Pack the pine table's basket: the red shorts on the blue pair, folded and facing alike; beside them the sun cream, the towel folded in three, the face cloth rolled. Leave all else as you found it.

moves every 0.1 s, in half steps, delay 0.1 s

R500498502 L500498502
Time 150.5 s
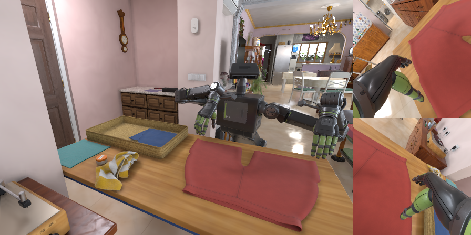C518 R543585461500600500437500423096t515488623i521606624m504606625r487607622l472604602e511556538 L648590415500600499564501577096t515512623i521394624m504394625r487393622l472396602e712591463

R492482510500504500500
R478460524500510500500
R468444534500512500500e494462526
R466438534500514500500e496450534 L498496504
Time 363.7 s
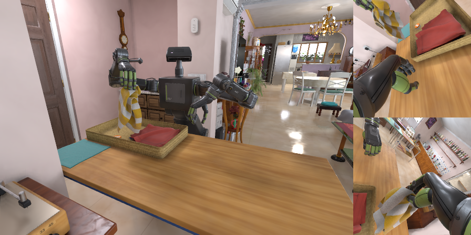C518 R446531472502596471552475418002t515536624i528552626m504554625r487547621l473549609e398530561 L530573459500600491599499487029t515475624i521431625m504432626r487431622l473429609e607556499

B499539499
L504498500 B498544499
B498550499
B498554499
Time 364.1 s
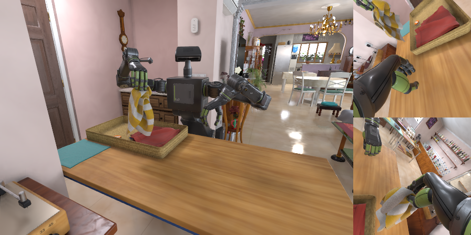C518 R463531465502596471551475418002t515536624i528552626m504554625r487547621l473549609e413530554 L547573451499600491599500486029t515475624i521431625m504432626r487431622l473429609e622556492

B498557499
B498560499
B498562499
B498563499
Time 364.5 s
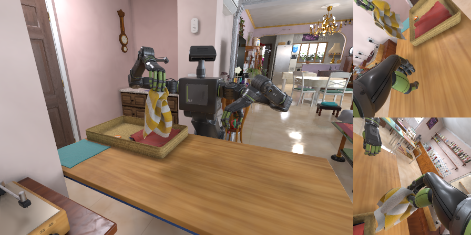C518 R485531454501596471551475418002t515536624i528552626m504554625r487547621l473549609e435530544 L569573440499600491599500486029t515475624i521431625m504432626r487431622l473429609e644556481

B498562499
B498562499
B498561499
B498558499
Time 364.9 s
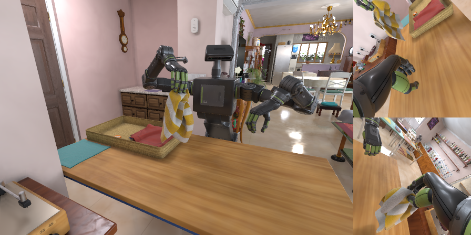C518 R510531442501596471551475418002t515536624i528552626m504554625r487547621l473549609e460530532 L594573428499600491599500486029t515475624i521431625m504432626r487431622l473429609e668556469

B498554499
B498551499
B498546499
R496496504498500498500 B499540499
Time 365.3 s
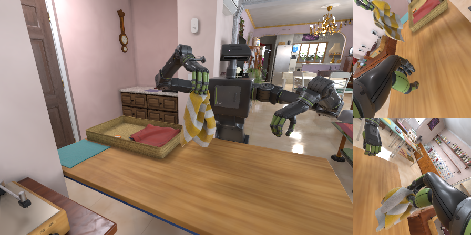C518 R531531432501596471551475418002t515536624i528552626m504554625r487547621l473549609e481530522 L615573418499600491599500485029t515475624i521431625m504432626r487431622l473429609e690556458

R498496504 B499534499
R496498504 B499528500
B499521500
B500514500
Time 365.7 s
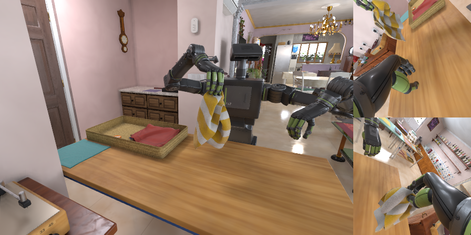C518 R543531426502596471550474418002t515536624i528552626m504554625r487547621l473549609e495530516 L627573412499600491599500485029t515475624i521431625m504432626r487431622l473429609e703556451

B500507499
hold
hold
hold
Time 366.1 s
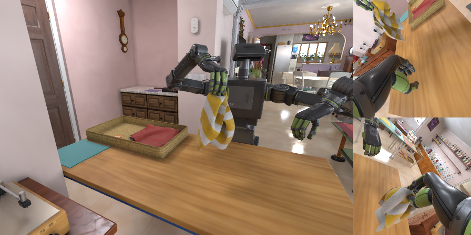C518 R545531425502596471550474418002t515536624i528552626m504554625r487547621l473549609e498530515 L629573411499600491599500485029t515475624i521431625m504432626r487431622l473429609e707556449

hold
hold
hold
hold
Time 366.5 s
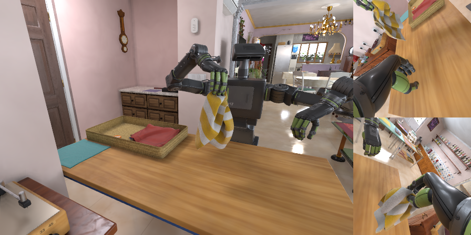C518 R545531425502596471550474418002t515536624i528552626m504554625r487547621l473549609e499530514 L629573411499600491599500485029t515475624i521431625m504432626r487431622l473429609e707556449

hold
hold
hold
hold
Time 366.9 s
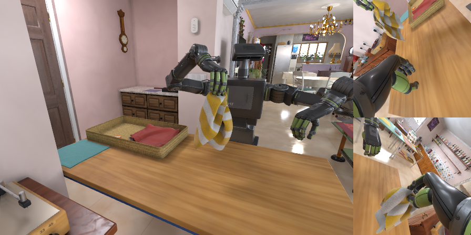C518 R545531425502596471550474418002t515536624i528552626m504554625r487547621l473549609e498530514 L629573411499600491599500485029t515475624i521431625m504432626r487431622l473429609e707556449

hold
hold
hold
hold
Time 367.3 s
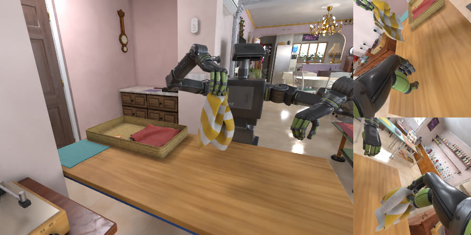C518 R545531425502596471550474418002t515536624i528552626m504554625r487547621l473549609e499530514 L629573411499600491599500485029t515475624i521431625m504432626r487431622l473429609e707556449

hold
hold
hold
hold
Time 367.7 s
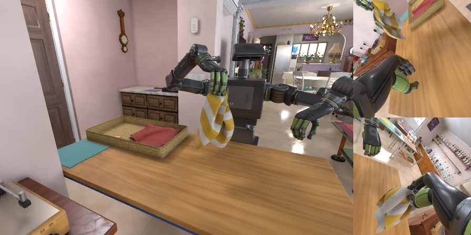C518 R545531425502596471550474418002t515536624i528552626m504554625r487547621l473549609e499530514 L629573411499600491599500485029t515475624i521431625m504432626r487431622l473429609e707556449

hold
hold
hold
hold
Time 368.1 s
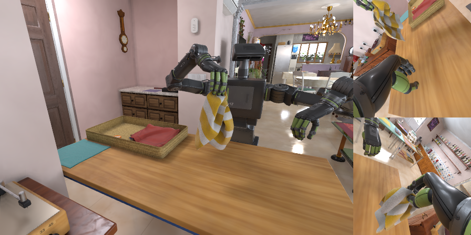C518 R545531425502596471550474418002t515536624i528552626m504554625r487547621l473549609e499530514 L629573411499600491599500485029t515475624i521431625m504432626r487431622l473429609e707556449

hold
hold
hold
hold
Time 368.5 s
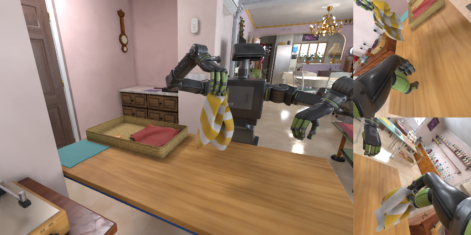C518 R545531425502596471550474418002t515536624i528552626m504554625r487547621l473549609e499530514 L629573411499600491599500485029t515475624i521431625m504432626r487431622l473429609e707556449

hold
hold
hold
hold
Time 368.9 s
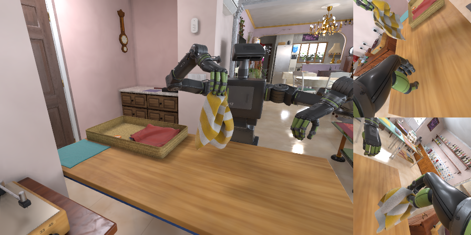C518 R545531425502596471550474418002t515536624i528552626m504554625r487547621l473549609e499530514 L629573411499600491599500485029t515475624i521431625m504432626r487431622l473429609e707556449

hold
hold
L488500500510492504500t500504500i500497500m500496500r500496500l500496500
L476502496520486506500t500513500i500487500m500486500r500486500l500487500
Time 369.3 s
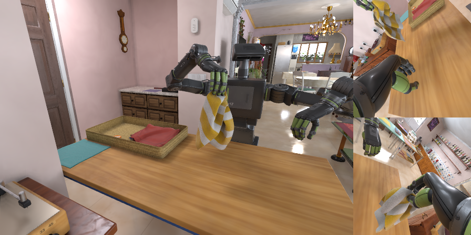C518 R545531425502596471550474418002t515536624i528552626m504554625r487547621l473549609e499530514 L629573411498600492599501486029t515475624i521431625m504432626r487431622l473429609e707556449

L470504496522484508500r500489500
L470504496522482508500r500491500
L472504498522482508500
L472504498522482508500l500499500
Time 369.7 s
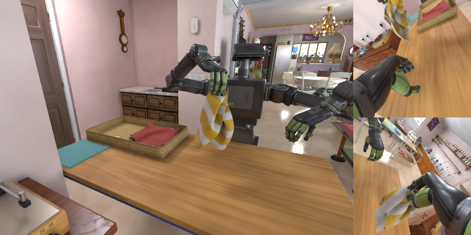C518 R545531425502596471550474418002t515536624i528552626m504554625r487547621l473549609e499530514 L622574410492599509600508500054t515487624i521419625m504418626r487419622l473416609e703558446

L472504496522482508500
L472504496522482510500
L472506496522482510500
L472506498522482508500
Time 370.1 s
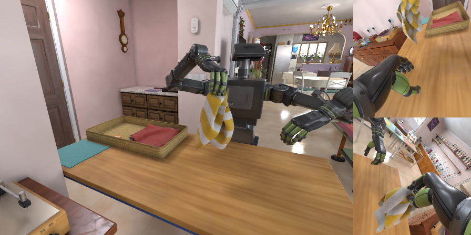C518 R545531425502596471550474418002t515536624i528552626m504554625r487547621l473549609e499530514 L616576409484596524598513515055t515488624i521418625m504418626r487418622l473416609e700560445

L472504498522482508500
L472504498524482508500
L474506498524484508500
L474506496522484508500
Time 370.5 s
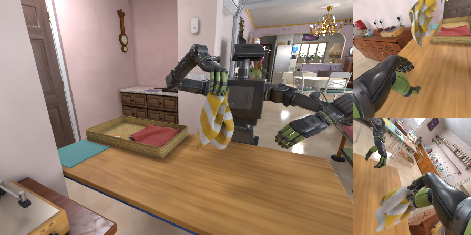C518 R545531425502596471550474418002t515536624i528552626m504554625r487547621l473549609e499530514 L610577409474589538594515530055t515488624i521418625m504418626r487418622l473416609e698563444

L472506498522482508500
L472506498522482508500
L472506498522482508500
L472506498522482510500
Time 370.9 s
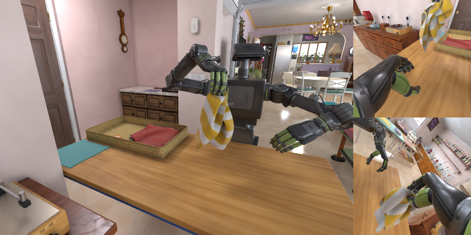C518 R545531425502596471550474418002t515536624i528552626m504554625r487547621l473549609e499530514 L603579408463579549589514544055t515488624i521418625m504418626r487418622l473416609e696566443

L474506500522482510500
L474506498522482508500
L472506498522482508500
L472506500522482508500
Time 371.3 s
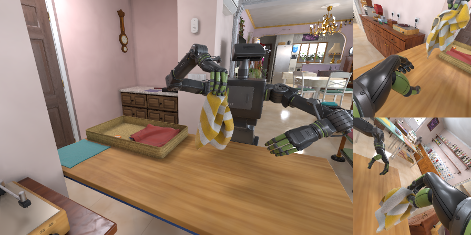C518 R545531425502596471550474418002t515536624i528552626m504554625r487547621l473549609e499530514 L597580407451567556581510558055t515488624i521418625m504418626r487418622l473416609e695569443

L472506500522482508500e496508500
L472506500522482508500e496508500
L474506500522482508500e494510500
L472508502522484510500
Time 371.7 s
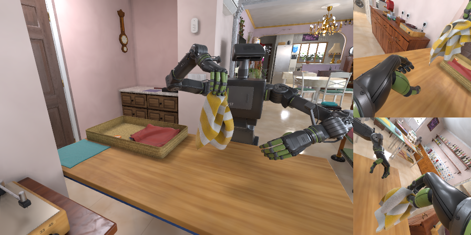C518 R545531425502596471550474418002t515536624i528552626m504554625r487547621l473549609e499530514 L591581407440554559572504569055t515488624i521418625m504418626r487418622l473416609e694571444

L462506506520484514500
L450506510516482520500
L446506514514482522500
L446506514514482522500
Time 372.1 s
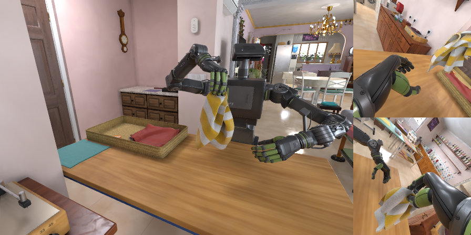C518 R545531425502596471550474418002t515536624i528552626m504554625r487547621l473549609e499530514 L581583408427537558562501578055t515488624i521418625m504418626r487418622l473416609e692575445

L446506514514482522500
L446508516514482522500
L446508516516482522500
L450508514514484520500
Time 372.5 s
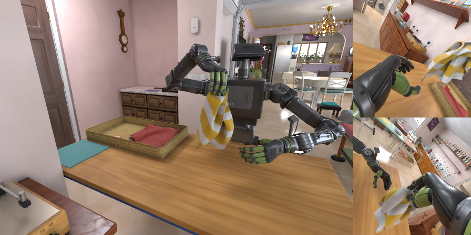C518 R545531425502596471550474418002t515536624i528552626m504554625r487547621l473549609e499530514 L569584410415518550551501586055t515488624i521418625m504418626r487418622l473416609e688583446

L468502510508490512500
hold
hold
hold
